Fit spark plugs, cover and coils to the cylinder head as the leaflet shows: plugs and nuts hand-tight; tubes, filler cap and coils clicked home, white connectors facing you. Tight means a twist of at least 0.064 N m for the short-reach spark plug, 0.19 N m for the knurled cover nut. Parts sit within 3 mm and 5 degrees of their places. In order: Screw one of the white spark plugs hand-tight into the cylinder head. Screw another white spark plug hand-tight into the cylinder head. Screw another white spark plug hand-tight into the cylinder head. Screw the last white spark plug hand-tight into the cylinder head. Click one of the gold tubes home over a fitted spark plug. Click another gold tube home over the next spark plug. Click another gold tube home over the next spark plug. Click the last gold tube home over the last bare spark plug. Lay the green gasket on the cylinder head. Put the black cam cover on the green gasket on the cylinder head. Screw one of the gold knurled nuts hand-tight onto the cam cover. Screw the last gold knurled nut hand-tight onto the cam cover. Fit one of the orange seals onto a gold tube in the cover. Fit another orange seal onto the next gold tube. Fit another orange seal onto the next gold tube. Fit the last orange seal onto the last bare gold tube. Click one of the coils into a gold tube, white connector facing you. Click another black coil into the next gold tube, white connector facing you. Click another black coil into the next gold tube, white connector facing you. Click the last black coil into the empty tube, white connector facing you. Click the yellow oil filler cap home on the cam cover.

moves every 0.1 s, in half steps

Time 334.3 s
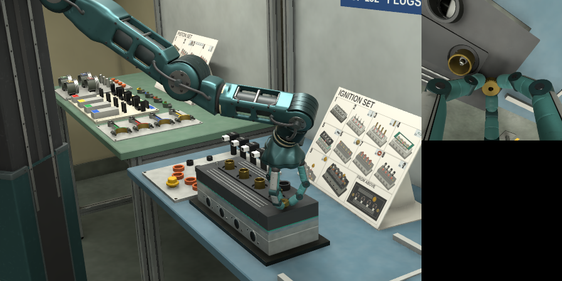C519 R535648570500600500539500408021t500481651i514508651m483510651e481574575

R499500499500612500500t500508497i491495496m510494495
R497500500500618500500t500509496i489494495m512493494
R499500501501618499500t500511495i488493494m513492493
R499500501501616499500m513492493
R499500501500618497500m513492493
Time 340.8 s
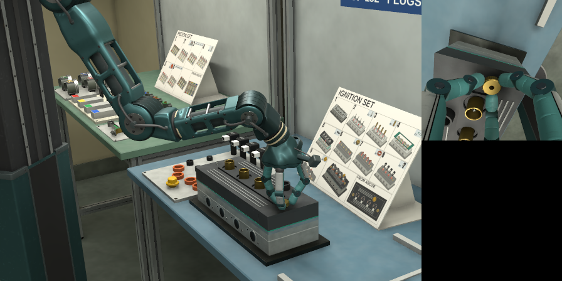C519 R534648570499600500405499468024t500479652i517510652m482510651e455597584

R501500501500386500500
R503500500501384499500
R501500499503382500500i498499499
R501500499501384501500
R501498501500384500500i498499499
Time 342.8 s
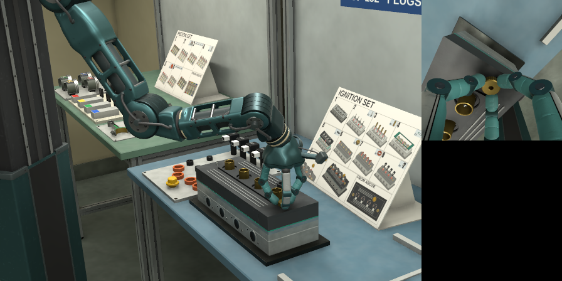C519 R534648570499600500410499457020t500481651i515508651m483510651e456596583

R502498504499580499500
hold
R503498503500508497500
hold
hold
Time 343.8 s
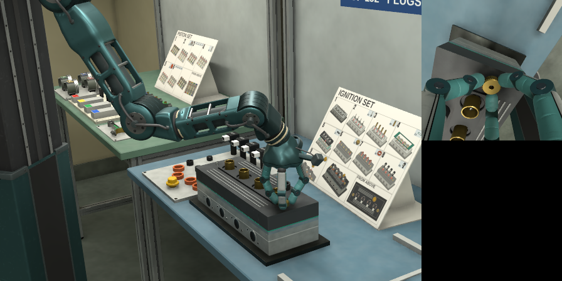C519 R534648570499600499410499457024t500479651i517510651m482510651e456596583

R503500500501382499500
R503500500503382500500
R501500499501384501500i498499499
R500498500500384500500
R501498501500386500500i498499499
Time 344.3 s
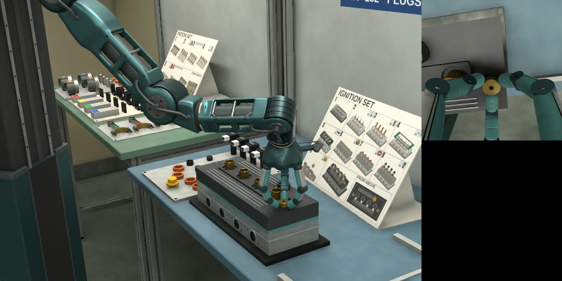C519 R534648570500600499492499400024t500479651i517510651m482510651e471584576

R501498501501394501500
R500498500501402501500t500501499i498499499m501499499
R500498500500428500500t500498501i502501501m499501501
R499500501500470500500t500503499i496498499m504497499
R500500500499522501500t500508497i491495496m510494496
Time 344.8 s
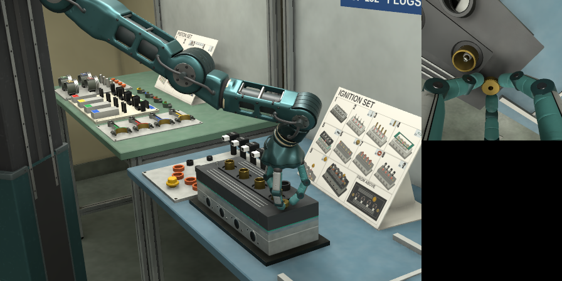C519 R535648570500600500558500419024t500479651i516509651m482511652e485568575

R499500499499570501500t500505498i494496497m507496497
R499500499500602500500t500506498i493496497m509495496
R499500499501614499500t500507497i492496496m509494495
R497500500501616499500t500508496i491495495m511494494
R499500501500616500500t500509496i489494494m512493493
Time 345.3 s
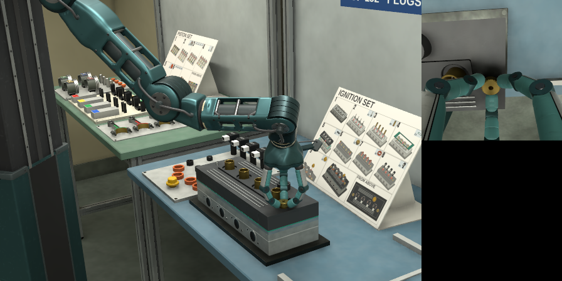C519 R534648570500600500480500402021t500480651i515509650m483510651e470586576

R499500501500616500500t500510496i488493494m513492493
R499500501499618499500
R497498503499618499500
R499498504499618499500i489494494
R503500503498596496500
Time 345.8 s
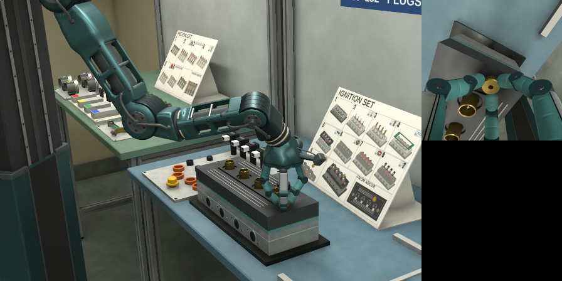C519 R534648570499600501405499468020t500480651i515509651m484509651e456597584

R503500503498552496500m511493494
Ri487492492
hold
hold
R503500500500496500500t500505498i492495496m506496497
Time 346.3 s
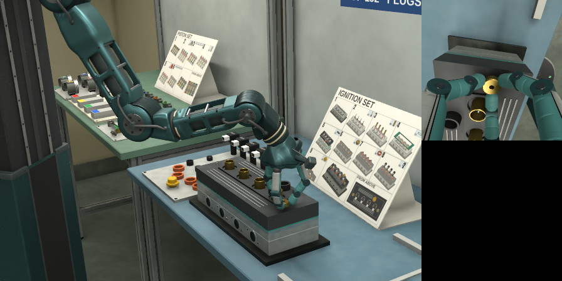C519 R534648570500600500400500490021t500481651i516509651m484509651e453598586

R501500501500486500500t500501500i499500500m501500500
R501500501499458501500t500499500i501500500m499500500
R500500500499428501500
R501500499500410500500
R501500499501408499500
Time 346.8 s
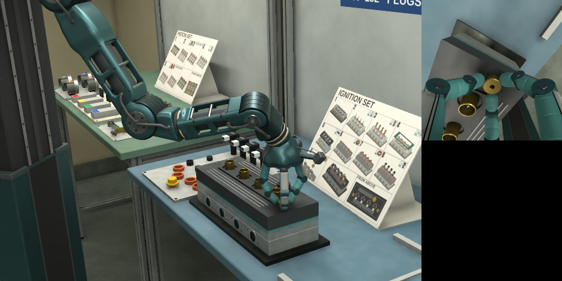C519 R534648570500600500415499447024t500480651i518510651m483510651e457596583

R501500499500406500500
R501500499500414500500t500500501i502501501m497502501
R501498501500448500500t500502501
R500500500t500503501
R500500500501502501500t500504501
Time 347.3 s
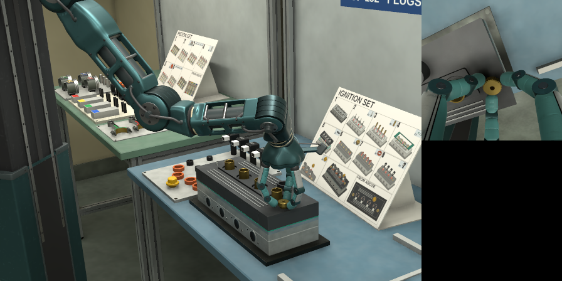C519 R534648570500600500457500410027t500481652i520511652m480512652e465590578

R499500499501512501500t500504498i493496497m506496498
R499500499500542500500t500514492i480489489m519489490
R499500499500574500500t500523485i471483480m529483481
R499500499500590500500t500525485i471483479m529483480
R499498499499592499500m528484480
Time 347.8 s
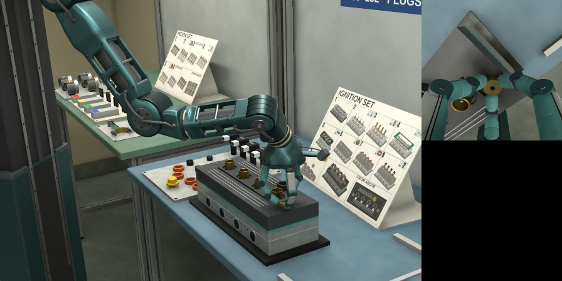C519 R534648570499600500422500437019t500484651i516509650m484509650e459594581

R499498499499594499500t500523486
R500498500499590499500t500518490i478487486m522487486
R500498500499556499500t500506497i492495496m508495496
R497498500500520500500t500499500i499500500m500500501
R494500500500500500500t500497501i500500499m500500499
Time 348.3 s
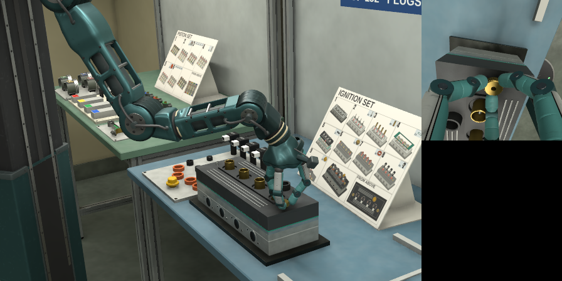C519 R535648570500600500401500489021t500484651i517510651m482510651e454598586

R496500502500490500500i500500499m500500499
R497500500499464501500
R500500500499442501500t500502499i498499500m502499500
R500500500500458500500t500512495i487493495m513493495
Rt500520489i477487486m523487486
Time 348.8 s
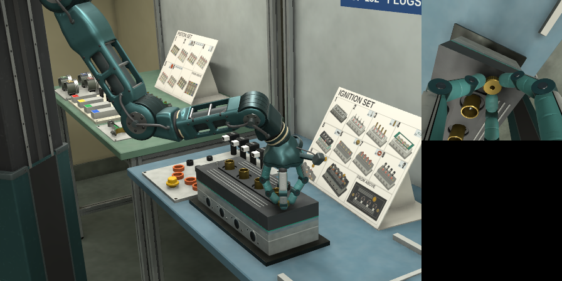C519 R534648570500600500408500461021t500482651i517510651m483510651e456597584

R500500500500504500500t500522488i474485482m525485483
R500500500500510500500t500517491i480488487m520489488
R500498500500520500500t500516492i480489488
R500498500500532500500t500519490i477487486m522487486
R500498500500538500500t500521488i474485482m525485483
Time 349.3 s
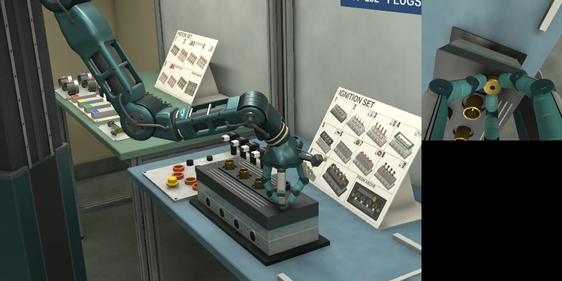C519 R534648570500600500404500473020t500483651i516509651m484509650e455597585

R500500500500538500500t500524486i471483479m528484480
R497500500500526500500t500522487
Ri470483478m529484479
Rm530483479
hold
R499498501500500500500
hold
